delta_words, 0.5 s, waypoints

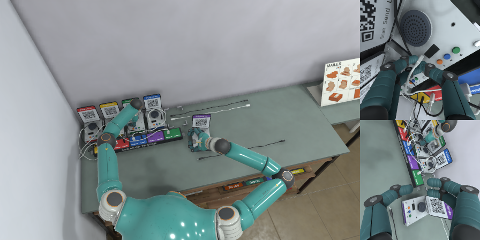R 36 1143 725, -63 55 55, 10 -64 76, 25, tips 0 -21 129, 12 20 131, -12 20 131. L -345 1321 950, -36 93 10, 67 33 -66, 0, tips 0 5 143, 12 -11 146, -12 -2 143. Base. Camera 1388, -1 80 59, 100 1 0

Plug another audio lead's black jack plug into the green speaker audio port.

R away 1 tipnear 1 open 1t500499500i500500500m500500500 L down 2 tipaway 0 open 24t500516503i500491500m500482504 B500500500
